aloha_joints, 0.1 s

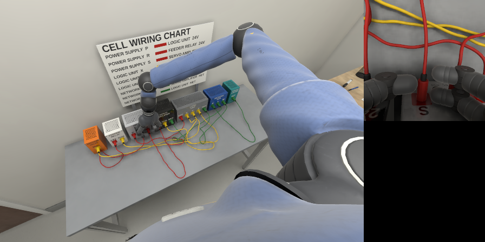R joints 84 34 -110 107 -60 -10 69, 680 -85 49, 2 16 -99, -2 99 16, 16, tips 0 -20 158, 15 18 160, -15 18 161. Torso joints 839. Base. Head -26 52. Camera 126 -39 828, 56 -27 -79, -44 -90 0
[1.464, 0.593, -1.915, 1.869, -1.048, -0.178, 1.203, 0.10, 0.000, -0.020, 0.158, 0.015, 0.018, 0.160, -0.015, 0.018, 0.161, 0.839, 0.000, 0.000, 0.000, -0.451, 0.899]

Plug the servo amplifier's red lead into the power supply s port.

[1.479, 0.600, -1.904, 1.891, -1.066, -0.172, 1.221, 0.11, 0.000, -0.020, 0.158, 0.015, 0.018, 0.160, -0.015, 0.018, 0.160, 0.839, 0.000, 0.000, 0.000, -0.452, 0.899]
